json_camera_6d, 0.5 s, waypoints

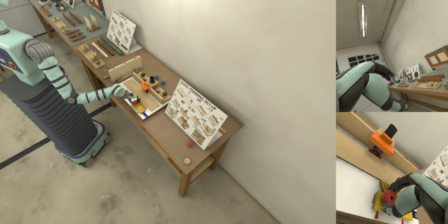R -258 -76 1464, 0 61 80, 95 -26 19, 28, tips 13 23 104, 20 62 105, 5 64 105. L -1362 -649 1668, 23 -23 94, 27 95 17, 60, tips 12 -3 104, 18 -76 105, 4 -76 105. Base. Camera 1182, 0 -61 -80
{"right": {"position": [-0.258, -0.076, 1.464], "rotation": [-0.319, -0.754, 0.574, 0.948, -0.255, 0.192], "gripper": 0.028, "thumb": [0.013, 0.023, 0.104], "index": [0.020, 0.062, 0.105], "middle": [0.005, 0.064, 0.105]}, "left": {"position": [-1.362, -0.649, 1.668], "rotation": [0.934, -0.214, -0.285, 0.269, 0.948, 0.169], "gripper": 0.060, "thumb": [0.012, -0.003, 0.104], "index": [0.018, -0.076, 0.105], "middle": [0.004, -0.076, 0.105]}, "base": [0.000, 0.000, 0.000]}

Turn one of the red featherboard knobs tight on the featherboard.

{"right": {"position": [-0.258, -0.076, 1.464], "rotation": [-0.071, -0.790, 0.609, 0.997, -0.057, 0.042], "gripper": 0.013, "thumb": [0.016, 0.051, 0.092], "index": [0.018, 0.045, 0.101], "middle": [0.005, 0.049, 0.100]}, "left": {"position": [-1.362, -0.649, 1.668], "rotation": [0.934, -0.217, -0.285, 0.270, 0.949, 0.162], "gripper": 0.061, "thumb": [0.013, -0.003, 0.104], "index": [0.018, -0.077, 0.105], "middle": [0.004, -0.077, 0.105]}, "base": [0.000, 0.000, 0.000]}
